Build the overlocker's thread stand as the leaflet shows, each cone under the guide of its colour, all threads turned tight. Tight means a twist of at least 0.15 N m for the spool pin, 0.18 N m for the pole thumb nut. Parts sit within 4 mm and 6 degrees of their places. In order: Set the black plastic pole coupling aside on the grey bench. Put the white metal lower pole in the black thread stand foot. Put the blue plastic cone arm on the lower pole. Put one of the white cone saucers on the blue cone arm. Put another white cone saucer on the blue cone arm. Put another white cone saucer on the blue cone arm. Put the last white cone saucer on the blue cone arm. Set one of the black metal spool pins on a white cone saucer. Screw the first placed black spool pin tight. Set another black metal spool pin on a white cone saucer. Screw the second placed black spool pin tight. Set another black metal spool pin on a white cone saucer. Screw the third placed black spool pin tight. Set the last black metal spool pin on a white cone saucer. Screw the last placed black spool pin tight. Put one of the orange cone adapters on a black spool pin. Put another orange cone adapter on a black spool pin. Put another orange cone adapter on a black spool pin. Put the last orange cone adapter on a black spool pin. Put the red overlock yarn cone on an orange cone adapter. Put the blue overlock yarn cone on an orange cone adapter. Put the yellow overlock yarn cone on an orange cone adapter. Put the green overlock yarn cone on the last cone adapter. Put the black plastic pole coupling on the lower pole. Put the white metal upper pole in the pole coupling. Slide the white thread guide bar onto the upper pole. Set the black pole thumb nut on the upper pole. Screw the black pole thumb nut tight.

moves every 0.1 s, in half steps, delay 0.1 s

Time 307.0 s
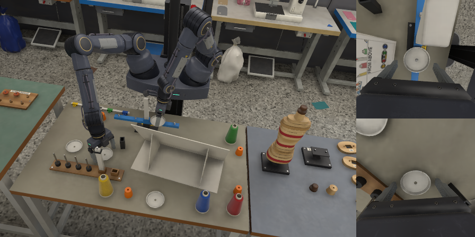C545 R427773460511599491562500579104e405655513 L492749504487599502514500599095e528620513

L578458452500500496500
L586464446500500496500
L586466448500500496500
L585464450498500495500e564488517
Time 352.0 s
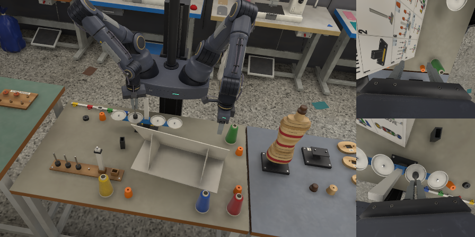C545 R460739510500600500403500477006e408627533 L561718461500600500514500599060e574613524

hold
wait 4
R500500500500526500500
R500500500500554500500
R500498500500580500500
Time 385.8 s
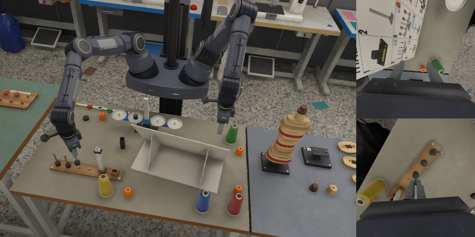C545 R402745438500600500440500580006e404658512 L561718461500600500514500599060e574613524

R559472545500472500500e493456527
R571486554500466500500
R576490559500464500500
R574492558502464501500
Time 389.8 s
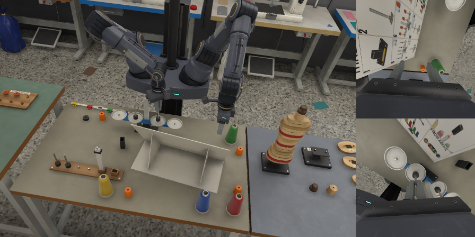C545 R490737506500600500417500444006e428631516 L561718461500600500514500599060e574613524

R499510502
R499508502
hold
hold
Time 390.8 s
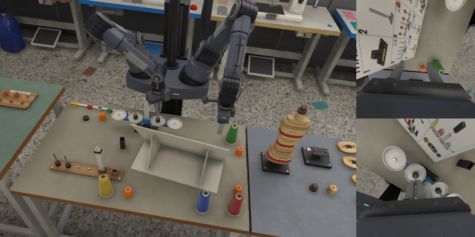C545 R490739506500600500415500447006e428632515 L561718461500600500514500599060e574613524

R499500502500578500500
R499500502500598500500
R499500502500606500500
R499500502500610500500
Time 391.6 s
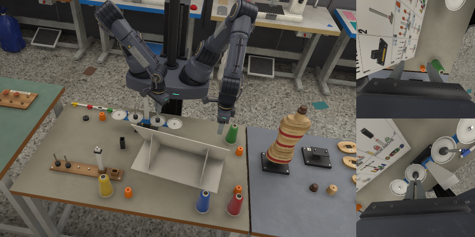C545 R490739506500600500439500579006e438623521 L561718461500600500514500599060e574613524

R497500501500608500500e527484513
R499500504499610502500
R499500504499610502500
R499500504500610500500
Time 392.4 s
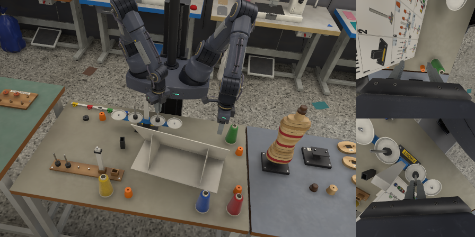C545 R490739506500600500584500554006e453615529 L561718461500600500514500599060e574613524

R499500502500610500500
R499500502500610500500
R499500502500608500500
R499500502500608500500
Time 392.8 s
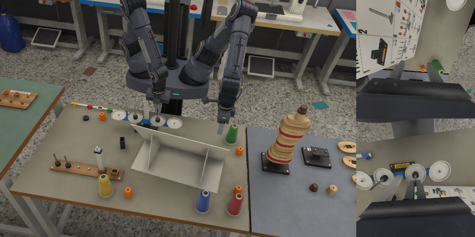C545 R490739506500600500596500473006e461613533 L561718461500600500514500599060e574613524

R499498502500610500500
R499498502500610500500
R499500502498610499500e534500518
R499500502498608499500
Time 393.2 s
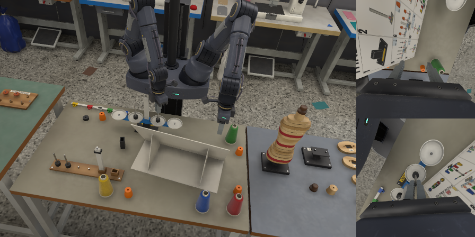C545 R490739506500600500544500410006e470612538 L561718461500600500514500599060e574613524

R499500504500608500500
R499500502500608500500
R499500502500608500500
R499500502499608502500
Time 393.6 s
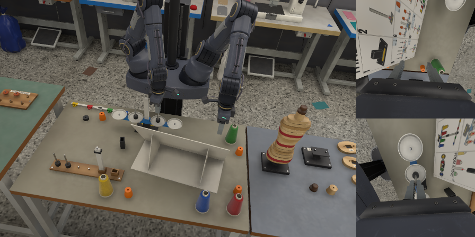C545 R490739506500600500464500407006e478612542 L561718461500600500514500599060e574613524

R499498502499588502500
R499498502500564500500
R499498502500534500500
R499500502500510500513
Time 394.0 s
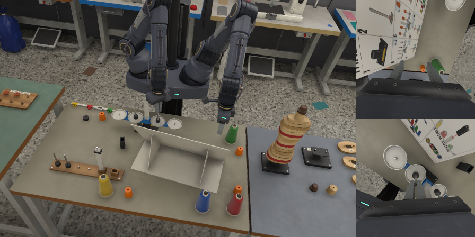C545 R490739506500600500418500443006e486614547 L561718461500600500514500599060e574613524

hold
hold
hold
hold
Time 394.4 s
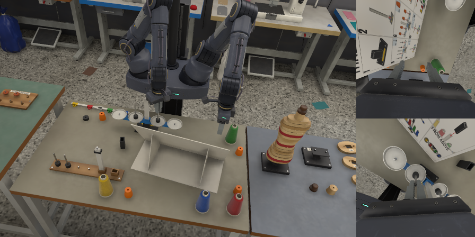C545 R490739506500600500417500444011e487614547 L561718461500600500514500599060e574613524

R497498503
R497498503500496500500
R499498502500476500500
R499500502500450500500
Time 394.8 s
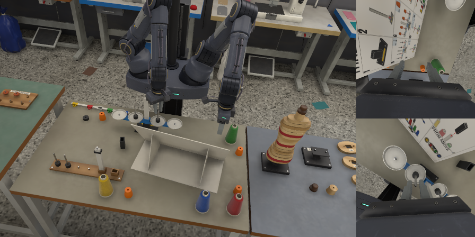C545 R490739506500600500419500441019e487614547 L561718461500600500514500599060e574613524

R497500501500422500500
R497498501500400500500
R499498502501392498500e448492473
R499498504501390498500
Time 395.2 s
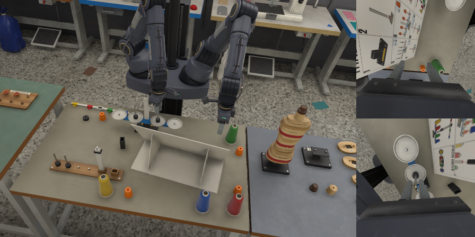C545 R490739506499600500470500405019e481613544 L561718461500600500514500599060e574613524

R497498501498392499500
R499498502498392499500
R499500504500390500500
R499500504502392501500
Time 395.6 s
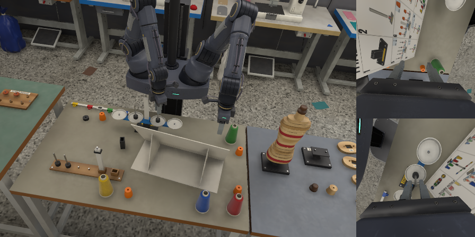C545 R490739506500600500550500414019e471612539 L561718461500600500514500599060e574613524

R499498502500392500500
R499498502500390500500
R499500504500392500500
R499500502500390500500
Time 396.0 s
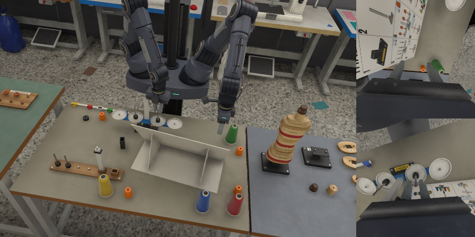C545 R490739506500600500598500479019e463613534 L561718461500600500514500599060e574613524

R497498501500392500500
R497498501500392500500
R499498502500392500500e457516474
R499500502500392500500
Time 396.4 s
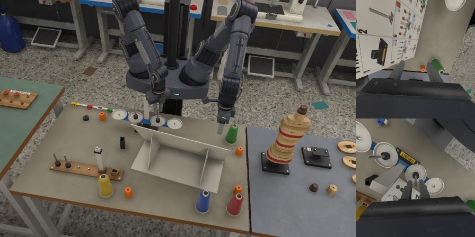C545 R490739506500600500581500558019e454615530 L561718461500600500514500599060e574613524

R499500502500390500500
R499498504500392500500
R499498504500390500500
R499500502500392500500
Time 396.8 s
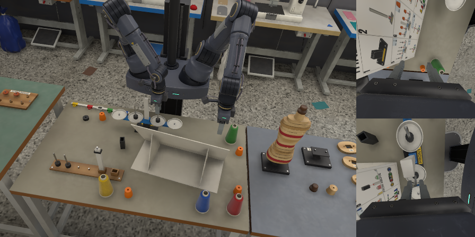C545 R490739506500600500512500599019e446618525 L561718461500600500514500599060e574613524

R499500502500390500500
R499500502500392500500
R499498502500392500500
R499498502500390500500
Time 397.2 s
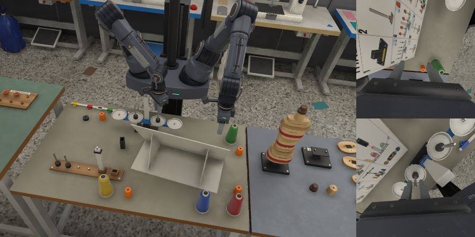C545 R490739506500600500435500576019e439623520 L561718461500600500514500599060e574613524

R499500502500388500500
R499500502500392500500
R499498502500392500500
R499498502500396500500
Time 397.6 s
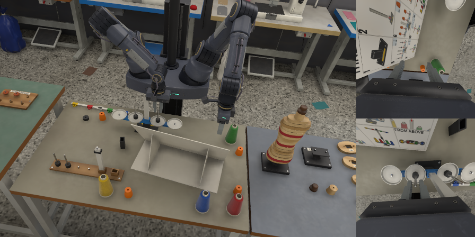C545 R490739506500600500400500501019e433628517 L561718461500600500514500599060e574613524

R499500502500412500500
R499500504500436500500
R499498502501466498500
R499498502501490498500
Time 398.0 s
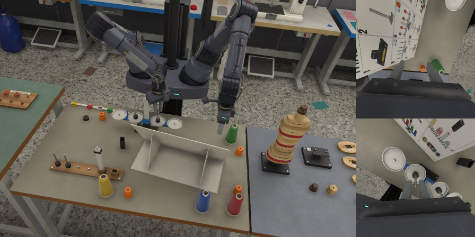C545 R490739506500600500416500446019e429632514 L561718461500600500514500599060e574613524

hold
hold
R499500502500500500481
hold
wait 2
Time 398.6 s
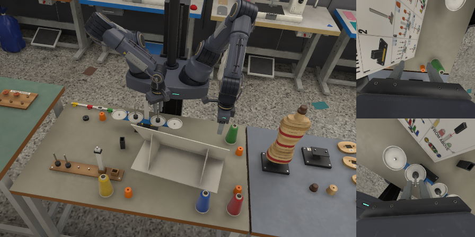C545 R490739506500600500417500444019e428633514 L561718461500600500514500599060e574613524

hold
hold
hold
hold
R499498502500514500500
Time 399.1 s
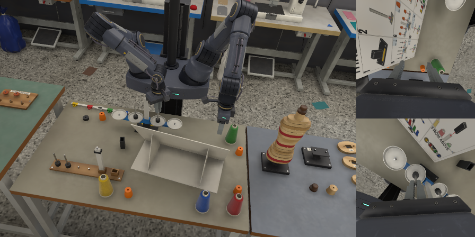C545 R490739506500600500417500444006e428633514 L561718461500600500514500599060e574613524

R499498502500538500500
R499498502499564502500e511488504
R499498504499590502500
R501500503500604500500
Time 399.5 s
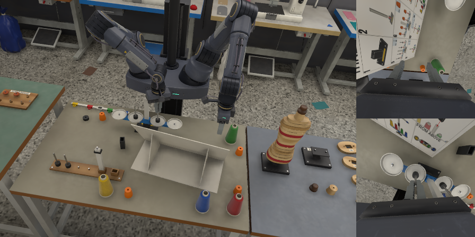C545 R490739506500600500403500477006e430631515 L561718461500600500514500599060e574613524

R499500502500608500500
R499498502500610500500
R499498502500612500500
R499498504499610502500
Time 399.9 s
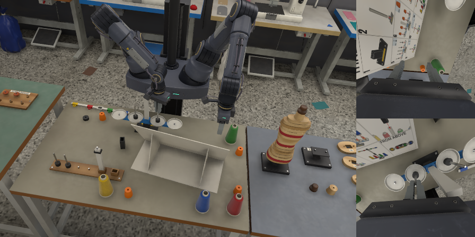C545 R490739506500600500418500557006e435626518 L561718461500600500514500599060e574613524

R499498502499608502500
R499500502500612500500
R499498502500608500500
R499498504500612500500
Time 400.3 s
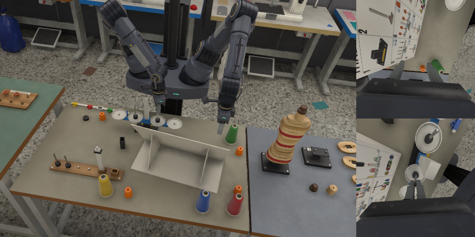C545 R490739506500600500486500599006e442621522 L561718461500600500514500599060e574613524

R499498504499608502500
R499500502499610502500
R499498502500608500500
R497498501500610500500
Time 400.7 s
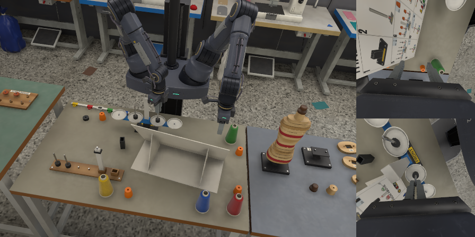C545 R490739506500600500564500577006e450616527 L561718461500600500514500599060e574613524

R497498501500610500500
R499500502500612500500
R499500504500608500500e530494516
R499498504500608500500
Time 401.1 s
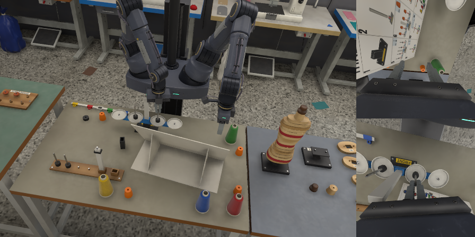C545 R490739506500600500600500504006e458614531 L561718461500600500514500599060e574613524

R499498502500608500500
R499500502500610500500
R499500502500608500500
R499498502500608500500
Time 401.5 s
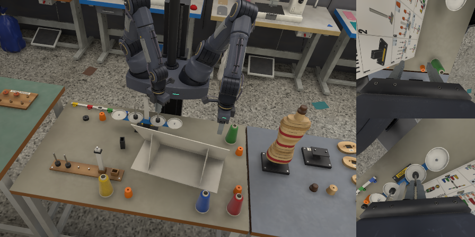C545 R490739506500600500570500429006e465612536 L561718461500600500514500599060e574613524

R499498502500610500500
R499500502499610502500
R499500502499610502500
R499498504500610500500
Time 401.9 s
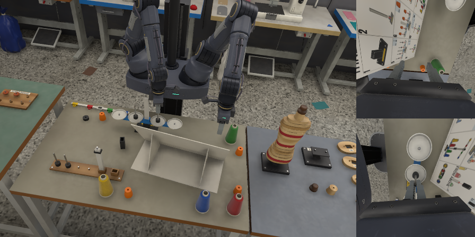C545 R490739506500600500494500400006e474612540 L561718461500600500514500599060e574613524

R499498504500608500500
R499498502499598502500e538506518
R499500502499576502500
R499498502500550500500
